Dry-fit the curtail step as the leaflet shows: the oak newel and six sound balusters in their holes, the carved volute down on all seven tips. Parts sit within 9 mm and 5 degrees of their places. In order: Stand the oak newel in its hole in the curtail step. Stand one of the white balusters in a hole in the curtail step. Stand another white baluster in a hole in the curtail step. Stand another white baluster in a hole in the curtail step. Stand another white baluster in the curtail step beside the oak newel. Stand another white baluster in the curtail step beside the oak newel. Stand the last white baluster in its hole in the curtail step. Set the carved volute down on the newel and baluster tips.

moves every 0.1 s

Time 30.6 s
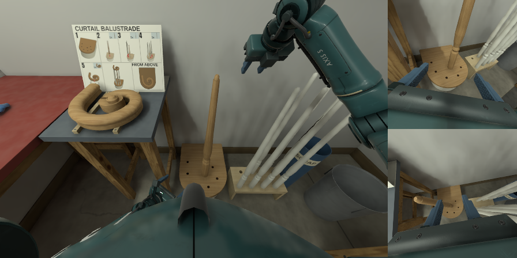C546 R553548370500580560600499501046e601548301 L480670323551547572581500442110e406606237 E500546

R550499482506511500500
R550499482506511500500
R550500482505511500500
R549502482505510500500
R540511486504508500500
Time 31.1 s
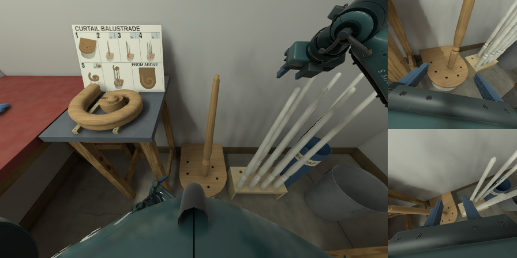C546 R580548360512573567598500481046e619551283 L480670323551547572581500442110e406606237 E500546

R527525490502506499500
R514534495501504499500
R505534498
R501528500
R499523500
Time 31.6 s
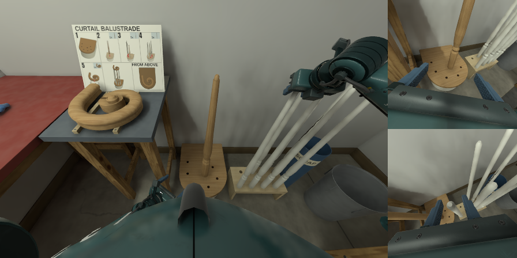C546 R587563357517572568597500475046e625555271 L480670323551547572581500442110e406606237 E500546

R499516500
hold
R500501500
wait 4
R501500501
hold
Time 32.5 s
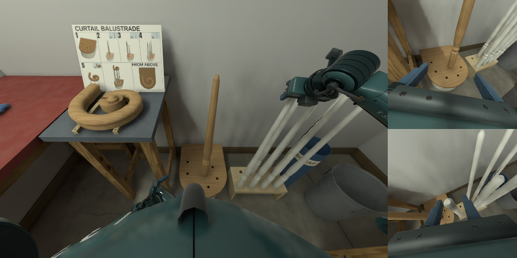C546 R587567358517572567597500475046e626556270 L480670323551547572581500442110e406606237 E500546

hold
hold
R500500500500500500460
R500501500500500500460
R500500500500500500460
R500500500500500500464
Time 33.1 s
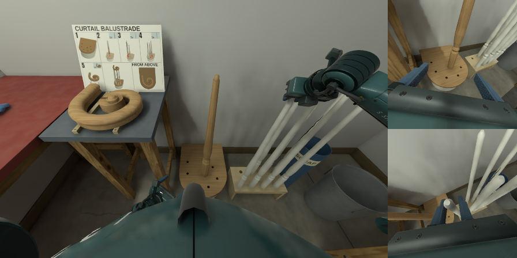C546 R587567358517572567597500475023e626556270 L480670323551547572581500442110e406606237 E500546

hold
hold
hold
hold
R500495500
R500487500
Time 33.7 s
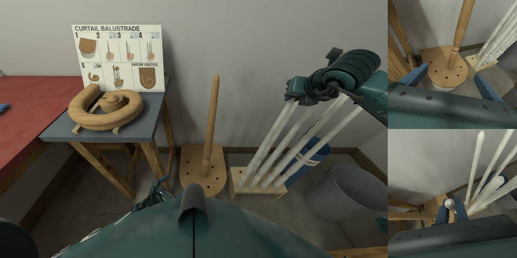C546 R587566358517572567597500475016e625556270 L480670323551547572581500442110e406606237 E500546

R500477500
R499470500
R494470505
R486474515501499500500
R476483526501498501500
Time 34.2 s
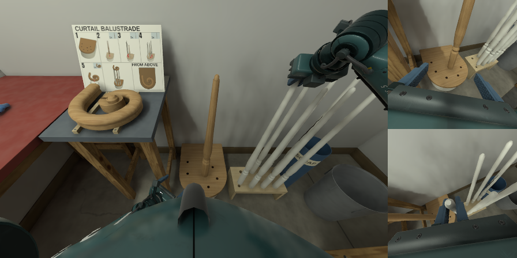C546 R584553362517572567597500476016e621553279 L480670323551547572581500442110e406606237 E500546

R467492534501496501500
R462497538501495501500
R461499538501493500500
R460499538501491500500
R460499538500490500500
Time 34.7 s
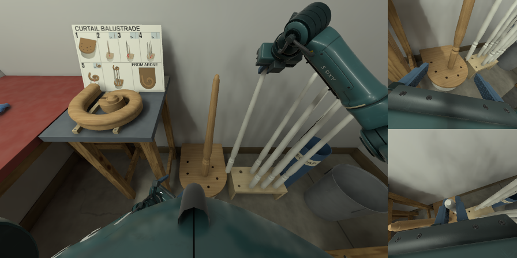C546 R563552382508572569599500488016e605553297 L480670323551547572581500442110e406606237 E500546

R460499538500489501500
R459500538500488501500
R458499536501487501500
R456499533501487500500
R453499528500487500500
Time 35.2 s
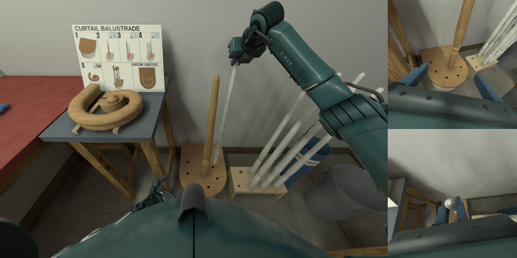C546 R541552402493572569599500511016e586548309 L480670323551547572581500442110e406606237 E500546

R449499523500487500500
R447499516500488501500
R446498509501489501500
R445499504500490500500
R446499501500491500500
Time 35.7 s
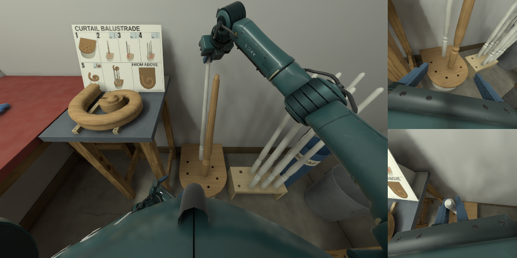C546 R512552408479572566595500531016e565542315 L480670323551547572581500442110e406606237 E500546

R452500500500493500500
R460504500501495501500
R469507500500497500500
R476508500500498500500
R481506500
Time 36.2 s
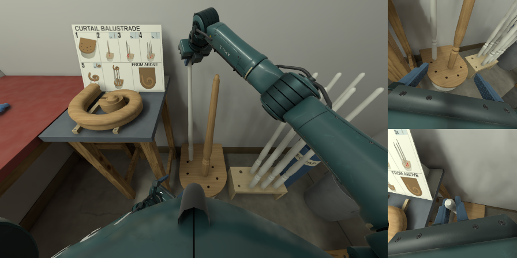C546 R494555409474571565593500537016e550539315 L480670323551547572581500442110e407606237 E500546

R485505500500499500500
R489504500
R491502500
R492500500
R493499500
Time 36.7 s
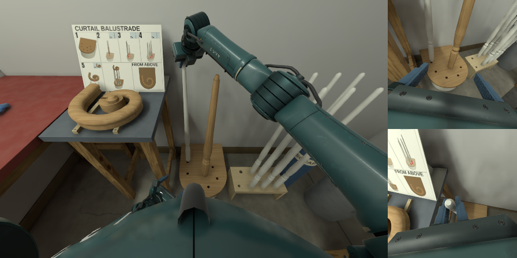C546 R488557409473572564592500538016e544538314 L480670323551547572581500442110e406606237 E500546

R495499501
R495499500
R497500500
hold
hold
hold
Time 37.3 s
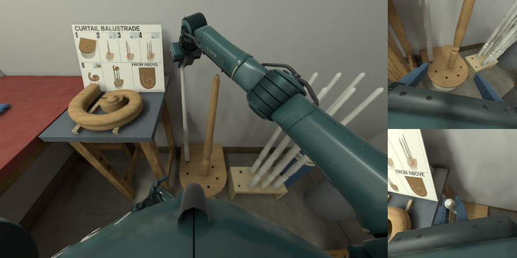C546 R486557409473572565592500538016e542537314 L480670323551547572581500442110e406606237 E500546

hold
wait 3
R500500499
R500501499
R501502499
R501501498
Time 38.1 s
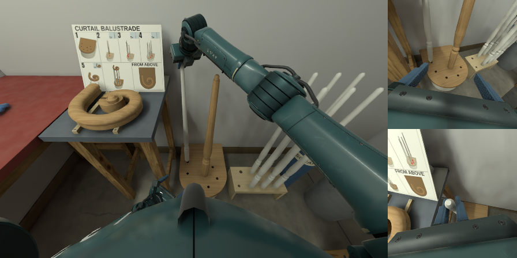C546 R486558409473572565592500538016e542538314 L480670323551547572581500442110e406606237 E500546

R501501498
R502502499
R501502499
R500502499
R500503499
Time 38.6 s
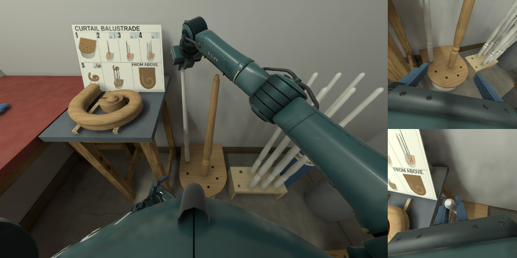C546 R487560409473572565592500538016e544540314 L480670323551547572581500442110e406606237 E500546

R500503499
R500504500
R500503500
hold
hold
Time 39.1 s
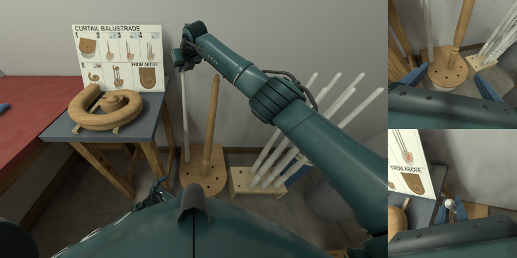C546 R487562409473572564592500538016e544541314 L480670323551547572581500442110e406606237 E500546

R500499499
hold
hold
R499505501
R498511502
R497513502
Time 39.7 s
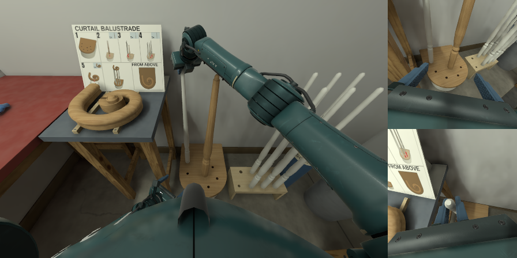C546 R486565409473572565592500538016e544542314 L480670323551547572581500442110e406606237 E500546

R497511502499500500500
R498506501
hold
hold
R501503500499500500530
hold
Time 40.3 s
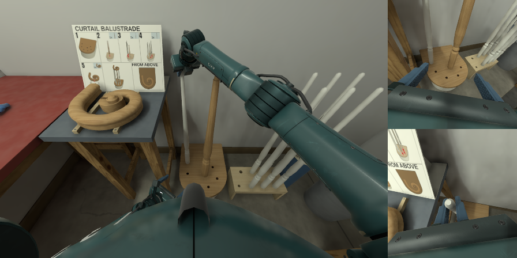C546 R486567410474572564592500538017e542543314 L480670323551547572581500442110e406606237 E500546

hold
hold
hold
hold
R500498500
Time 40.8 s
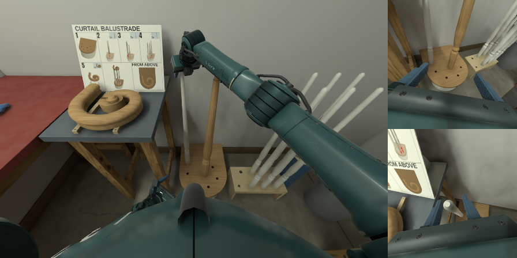C546 R486568410474572564592500538046e542543313 L480670323551547572581500442110e406606237 E500546

R500489500
R500477500
R500463500
R504456498
R519462492499503500500
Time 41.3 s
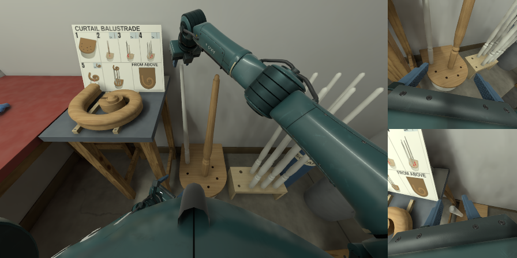C546 R486554409473572564592500538046e540534313 L480670323551547572581500442110e407606237 E500546

R537476486498507500500e539508507
R548490482498509500500
R551498480498510500500
R552501478497510500500
R553502478497510500500
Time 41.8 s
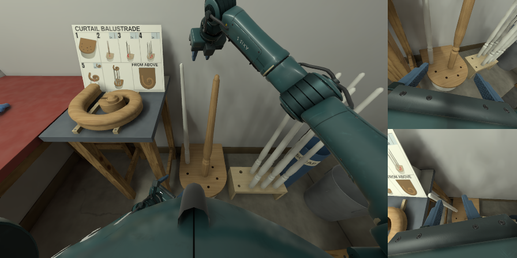C546 R510547400483574565597501524046e564541315 L480670323551547572581500442110e407606237 E500546

R553502478497510500500
R552502479497510500500
R552501479497510500500
R553502478497510500500
R552502478497510500500
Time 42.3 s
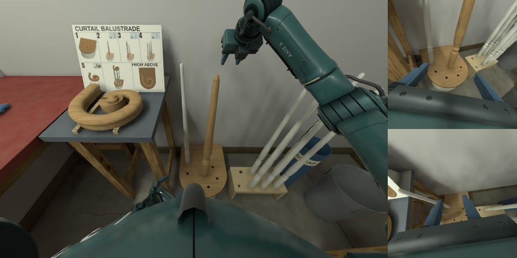C546 R538547388495577563600502506046e586546309 L480670323551547572581500442110e407606237 E500546

R552502478496510500500
R552501478496510500500
R552501478497510499500
R552501477497509499500e530505479
R552501478497509500500e528505478
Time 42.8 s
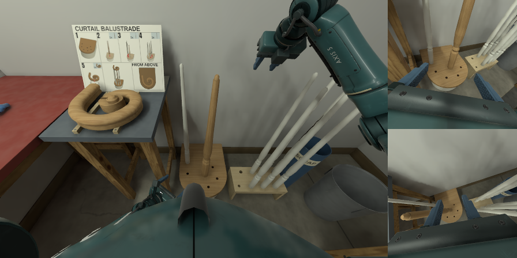C546 R565547376506580559599502488046e604548299 L480670323551547572581500442110e406606237 E500546

R551501478497510500500
R551500478497510500500
R551500478497510500500e528494472
R551500478497510500500e528490469
R551501478498510500500
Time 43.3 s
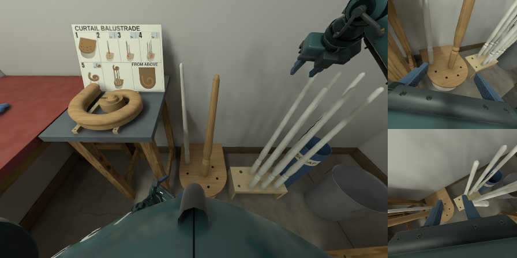C546 R593547364516583553595501469046e619546284 L480670323551547572581500442110e406606237 E500546

R548504479498509500500
R537517484498507500500
R523530490498504500500
R511535495
R504533498
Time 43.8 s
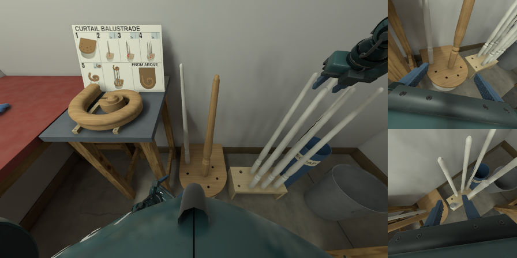C546 R610558356521585549591501460046e627548270 L480670323551547572581500442110e406606237 E500546

R500528500
R500521500
R500512500
hold
hold
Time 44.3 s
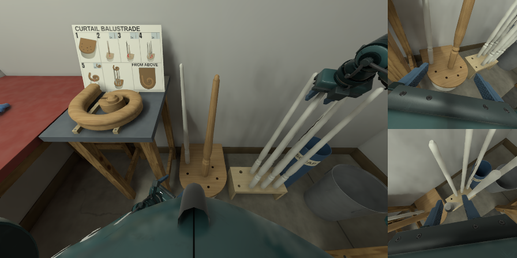C546 R610568356521585549592500460046e628550266 L480670323551547572581500442110e407606237 E500546

hold
R499500500500500500460
R500500500500501500460
R500500500500500500460
R500500500500500500464
hold
